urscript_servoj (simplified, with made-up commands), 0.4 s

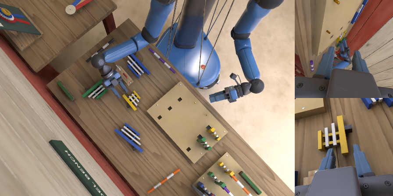R joints 54 5 102 52 -105 -80, 434 -411 40, 57 51 -65, 67 -74 0, 40. L joints 10 -5 113 70 -90 42, 452 68 109, 27 -91 -32, 45 -18 87, 40. Torso joints 619. Base. Camera 728 -261 1506, -18 -1 -98, -5 100 0
right: servoj([0.9372, 0.0929, 1.7785, 0.9083, -1.8399, -1.4016])
right: rq_move(147)
left: servoj([0.1724, -0.0917, 1.9763, 1.2223, -1.5679, 0.7276])
left: rq_move(147)
set_torso([0.619])
set_base([0.000, 0.000, 0.0000])

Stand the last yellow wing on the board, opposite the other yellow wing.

right: servoj([0.8802, 0.0810, 1.7359, 0.8911, -1.7641, -1.4103])
right: rq_move(255)
set_base([0.000, 0.000, 0.0001])
